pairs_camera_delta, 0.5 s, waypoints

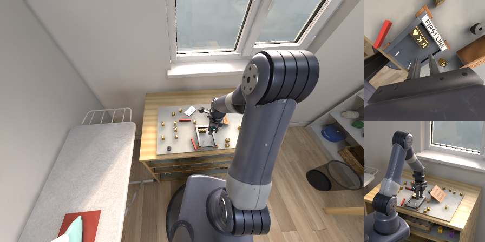R 173 58 765, -1 58 82, 26 -79 56, 23. Base. Head 15 55. Camera 724, 0 -57 -82

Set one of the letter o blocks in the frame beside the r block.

position x=+74 y=+45 z=-24 rotation rx=-0.1 ry=+33.2 rz=+46.9 grip=+7 | base forward=+0 left=+0 turn_left=+0.0
